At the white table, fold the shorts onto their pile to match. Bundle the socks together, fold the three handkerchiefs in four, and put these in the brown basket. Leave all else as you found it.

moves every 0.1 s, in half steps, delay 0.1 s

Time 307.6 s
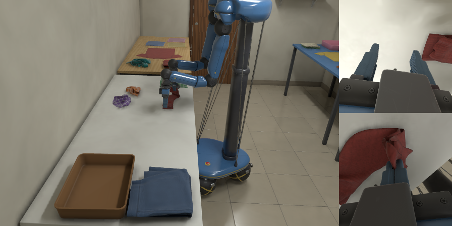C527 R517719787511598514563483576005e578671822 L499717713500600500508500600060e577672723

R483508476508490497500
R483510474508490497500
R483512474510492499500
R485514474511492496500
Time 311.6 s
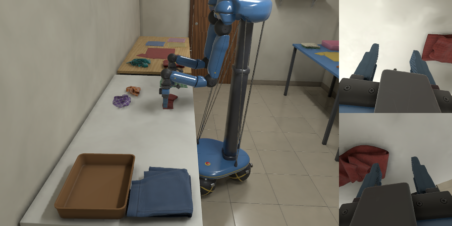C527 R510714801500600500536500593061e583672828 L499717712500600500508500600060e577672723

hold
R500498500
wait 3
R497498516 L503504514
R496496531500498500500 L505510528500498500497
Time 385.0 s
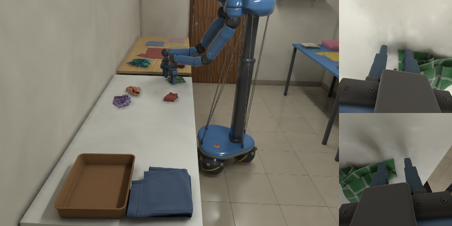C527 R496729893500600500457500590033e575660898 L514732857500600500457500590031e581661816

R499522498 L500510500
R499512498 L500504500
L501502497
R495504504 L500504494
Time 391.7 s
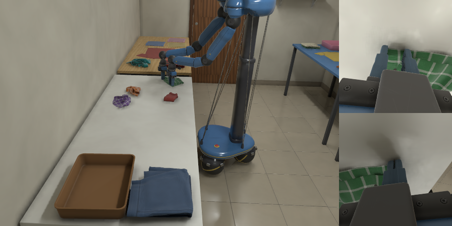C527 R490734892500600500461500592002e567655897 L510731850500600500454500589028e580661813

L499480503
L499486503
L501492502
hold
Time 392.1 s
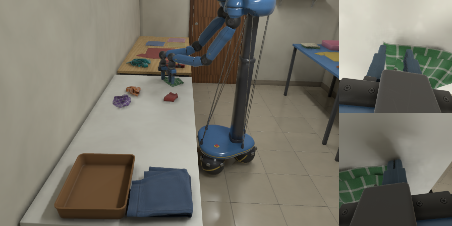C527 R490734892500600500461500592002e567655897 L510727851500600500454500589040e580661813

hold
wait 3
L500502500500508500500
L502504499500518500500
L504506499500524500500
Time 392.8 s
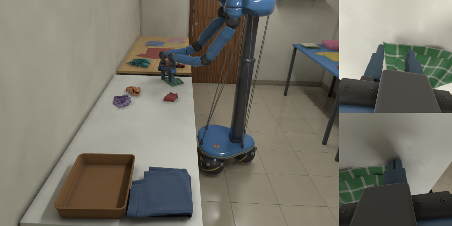C527 R490734892500600500461500592002e567655897 L510727851500600500456500590040e580661813

L506506500500526500497
L506506500500530500500
L506506500500534500500
L506508500500534500500
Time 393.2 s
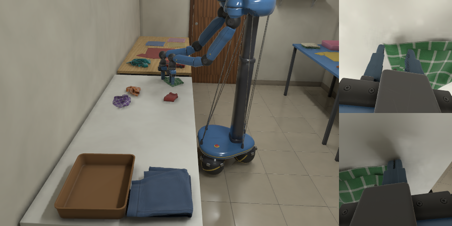C527 R490734892500600500461500592002e567655897 L511728851500600500475500597040e581661813

L504508501500534500500
L504506499500532500500
L504506499500528500500
L504506501500524500500
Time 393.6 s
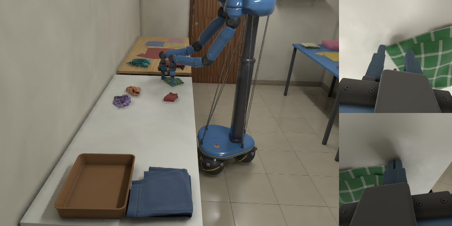C527 R490734892500600500461500592002e567655897 L512730851500600500501500600037e582662813

L504506501500518500500
L502508499500510500500
L502512499
L500514500
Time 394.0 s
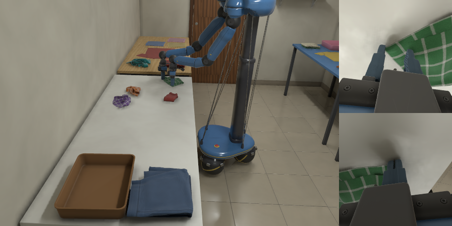C527 R490734892500600500461500592002e567655897 L513731851500600500515500599037e582662813

L500514500
L500510500
L500504500501500502494
L501504502500500500500
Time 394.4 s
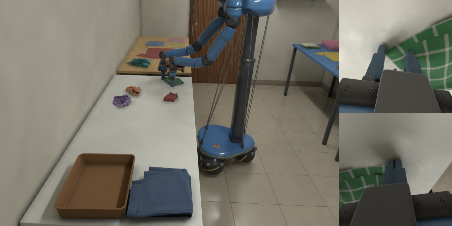C527 R490734892500600500461500592002e567655897 L513734851500600500515500599037e582662813

L501504504500500500490
L501502504
L501502504499500498490
L501504504499500498494
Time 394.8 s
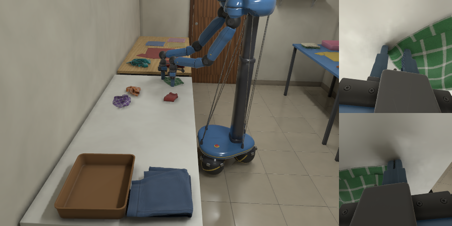C527 R490734892500600500461500592002e567655897 L513734852500600501515499599027e582662813

L502504506498500501492
L502502506
L501504504500500500495
L501504504
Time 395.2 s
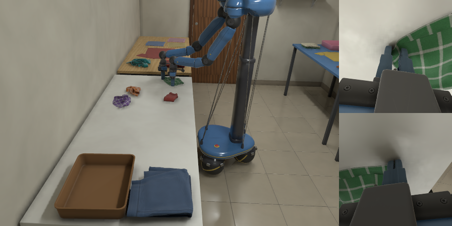C527 R490734892500600500461500592002e567655897 L513734853500600500515500599016e582662814

L501502504499500498497
L502504506
L500504506500498500495
L502504506
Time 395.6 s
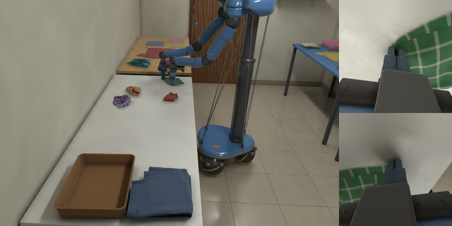C527 R490734892500600500461500592002e567655897 L513734854500600500515500599006e581661814

L501504504
hold
hold
hold
R503484501499500503500 L502486499499502503500
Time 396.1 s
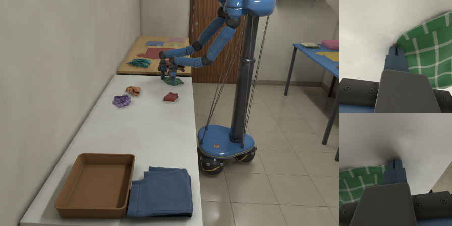C527 R490734892500600500461500592002e567655897 L514734854500600500515500599002e581661814

R504466501498502507500 L502470499498502505500
R505456502498502507500 L502462499498502505500
R507452502498502507500 L504460499498502505500
R506450500498502507500 L504456499498502505500
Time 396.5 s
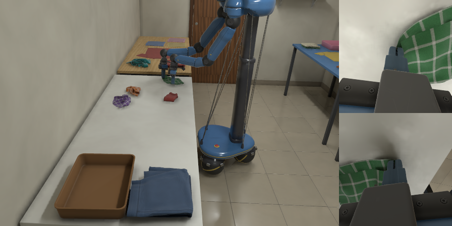C527 R491728892497600499461500592002e572658897 L514729854497600499516501599002e584663814

R506450500496504508500 L504454499498502507500
R505448502496504508500 L503454497496504508500
R507444502496504508500 L503452497496504508500
R510442499497504510500 L501446497496502508500
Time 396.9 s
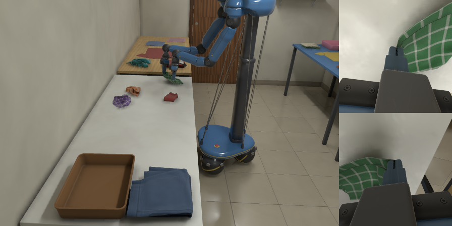C527 R492716893491600497464500593002e578661898 L515719854492600498518504598002e587664813

R512440498498506513500 L502444495496504508500
R516438497497510516500 L504444494496508512500
R520436495495512516500 L504442492495510516500
R520434495495512516500 L504440488496510518500
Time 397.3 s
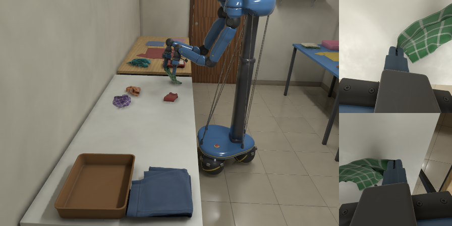C527 R495703892481598495469498595002e584665899 L515706853484599495521508597002e589665812

R520434497496512518500 L504440488496510518500
R520436497496510518500 L504442488496512518500
R521436495498510518500 L502440489495512516500
R521440495497512516500 L502442489495510516500
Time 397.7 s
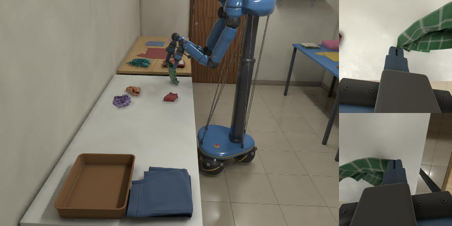C527 R500688892467594494477498597002e591667899 L516693851470595495528514595002e594667811

R523444494497512516500 L504444488497510516500
R527450493496512514500 L506450487497512516500
R533458491496514512500 L510454486494512515500
R536466488497516510500 L513460483496514512500
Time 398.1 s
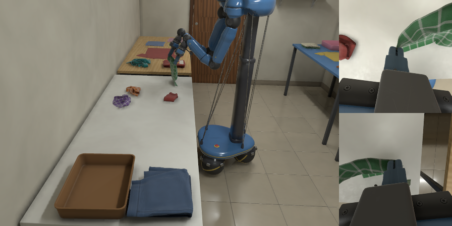C527 R505676890455589495487498599002e597669898 L517681848458591495534520592002e597668809

R538472487496516508500 L514464480495516510500
R538474487496514506500 L514468478497518510500
R536476488498514505500 L514470480496518508500
R533476486498514505500 L516474480496516508500
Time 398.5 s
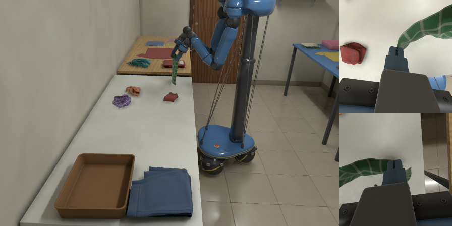C527 R514669888449586498498501600002e603671897 L520672844450587498543526586002e601669806

R530478490498512505500 L515476482496514508500
R517486494 L509486490498508505500
R506496498 L503494497
hold
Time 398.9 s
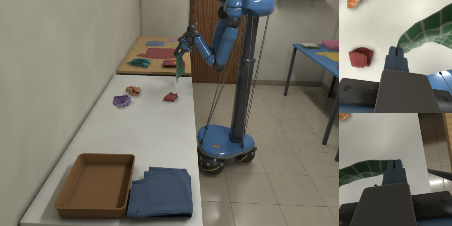C527 R520664885446584501506503600002e607671897 L523667840446584502550531581002e604670804

hold
hold
hold
R502500499 L502500499
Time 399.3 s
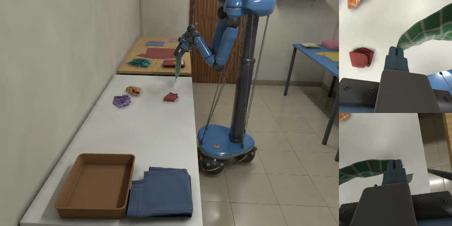C527 R519664885446584501506503600002e606671897 L523667840446584501550531581002e604670804

hold
hold
hold
hold
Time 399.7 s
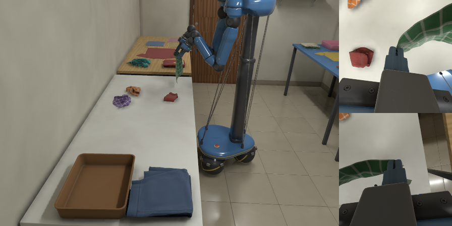C527 R520664885446584501506502600002e607671897 L523667840446584502550531581002e604670804

hold
hold
hold
hold
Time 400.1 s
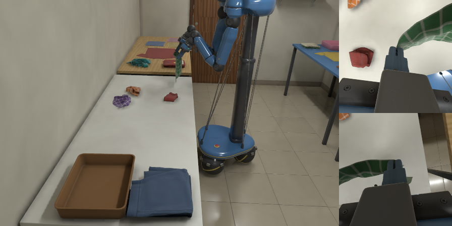C527 R520664885446584501506503600002e607671897 L523667840446584501550531581002e604670804

hold
hold
hold
hold
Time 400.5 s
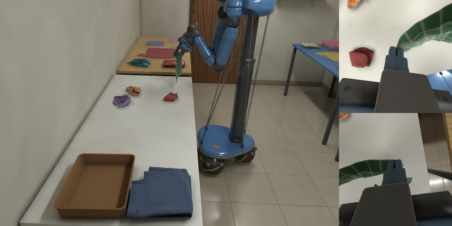C527 R520664885446584501506503600002e607671897 L523667840446584501550531581002e604670804

hold
hold
hold
hold
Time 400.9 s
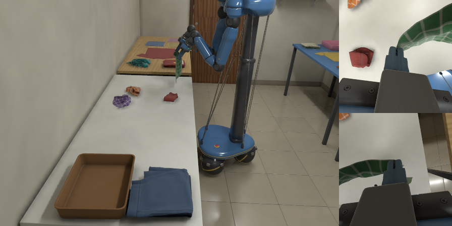C527 R520664885446584501506503600002e607671897 L523667840446584501550531581002e604670804

hold
hold
hold
hold
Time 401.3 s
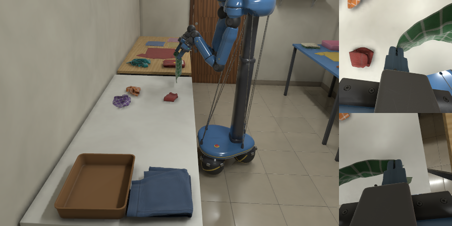C527 R520664885446584501506503600002e607671897 L523667840446584501550531581002e604670804

hold
hold
hold
hold
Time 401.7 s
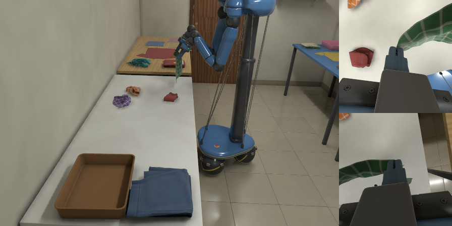C527 R520664885446584501506503600002e607671897 L523667840446584501550531581002e604670804

hold
hold
hold
hold
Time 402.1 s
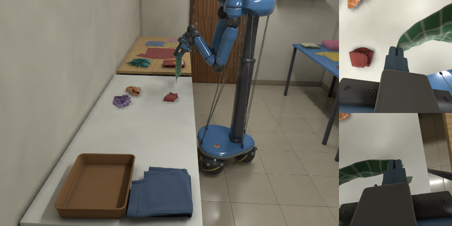C527 R520664885446584501506503600002e607671897 L523667840446584501550531581002e604670804

hold
hold
hold
R502502499 L502502499
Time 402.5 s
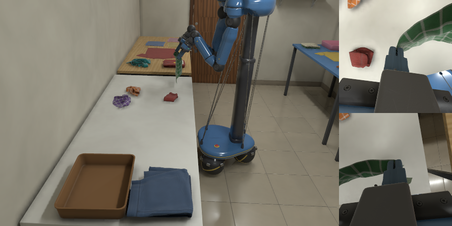C527 R520664885446584501506503600002e607671897 L523667840446584501550531581002e604670804

R509510501 L510510499499502498500
R518520502499500498500 L518518496499502496500
R520524502501500496500 L520522495501500496500
R514524504501500496500 L516524497
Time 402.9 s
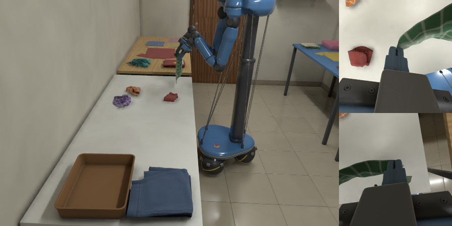C527 R521667886447585501506503600002e610672898 L525670840447585501551530581002e606671802

R503522503501500496500 L506524498501500496500
R492522503500502494500 L494522500500500494500
R480522503498502494500 L481520500500500494500
R471522501498500494500 L472520499498500494500
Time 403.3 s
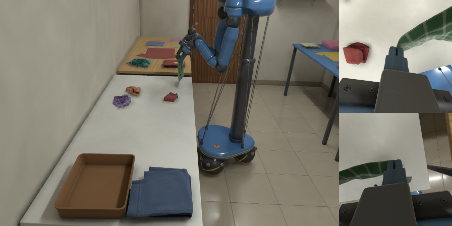C527 R523672886450587502507502600002e612672898 L526675839450586502552528581002e608671801

R468520500500498494500 L468520498500500494500
R468522500500500494500 L466520501500500494500
R469526502 L468524500
R469530502501500497500 L468528500499500498500
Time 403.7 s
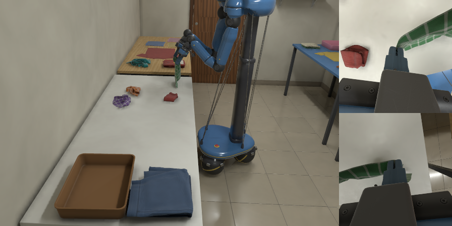C527 R516677886454589501507502600002e607671897 L519680839454589501553526581002e603671802

R468532500 L468530500499500498500
R468534500499500498500 L468532500
R468536500 L468536500501500497500
R466538501 L468536500
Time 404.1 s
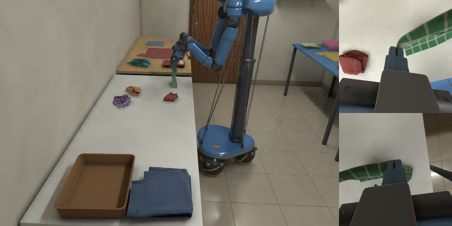C527 R509685887456590501507502600002e603671897 L512687839455590501553526581002e600670803

R466538501499500498500 L466536501
R467538503 L466538501499500498500
R467538503 L466538501
R466540501502500499500 L467536503
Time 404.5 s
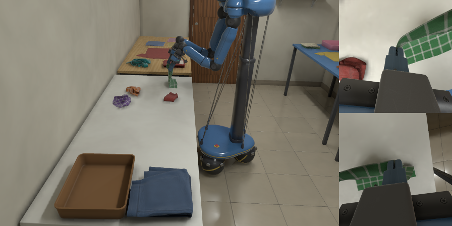C527 R501693887457590501507502600002e600670897 L505695839457590501553524581002e597669804

R466540499501500497500 L466538501
R466538499 L466536501501500497500
R466536501 L466536501
R468538500499500498500 L466536501499502498500
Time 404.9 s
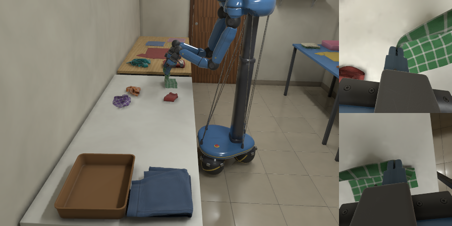C527 R493702887459591501507502600002e594668897 L497704840458591501554523581002e592667805

R469536502 L468536500
R469536502 L468534500
R471534501499500498500 L471532501499500498500
R471532501 L471530501
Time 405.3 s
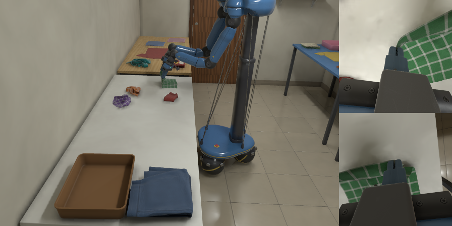C527 R486711887460591501507502600002e589666896 L490712840460591501555523581002e586665807

R473532501 L471530501
R473532501 L473530501502500499500
R475530500499500498500 L475528500501500497500
R475526500 L477526500
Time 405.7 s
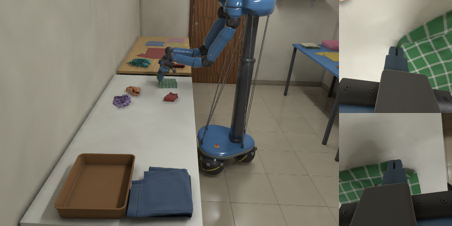C527 R480719888461592501507502600002e582664896 L483719840461592501555522581002e580662809

R477526500 L475524500
R479526501502500499500 L477526501
R479524501 L479524501499500498500
R478524499499500498500 L479522501
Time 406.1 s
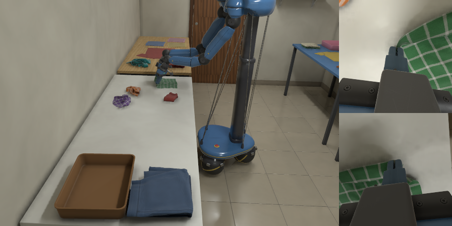C527 R474725888462592501507502600002e576660895 L478725840462592501555522581002e574658810

R479524501 L479522501
R481520500 L481520500
R489512499 L489512499
hold
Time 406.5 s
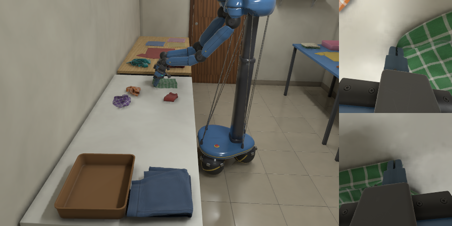C527 R470730888463593501507502600002e569656895 L473730840462593501555521581002e567653812

hold
R503498501 L502498499
hold
hold
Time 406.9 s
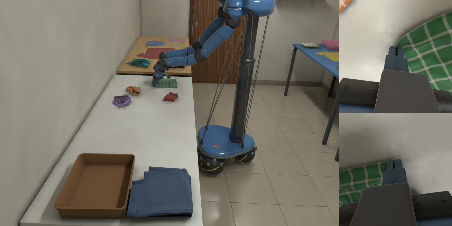C527 R469731888462593501507502600002e568655895 L473731840462593501555521581002e566653813

hold
hold
hold
R501498504500500500510 L499498496500500500510
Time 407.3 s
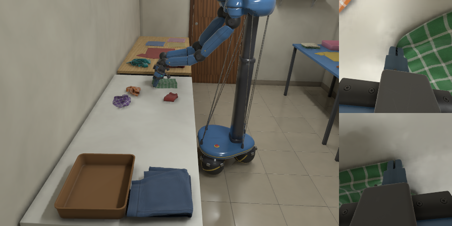C527 R469731888463593501507502600002e568655895 L473731840462593501555521581002e566653813

R501498508500500500513 L496496493500500500513
R499500511 L493496492
R499500511500500500521 L493496492500500500516
R501498510 L496496493
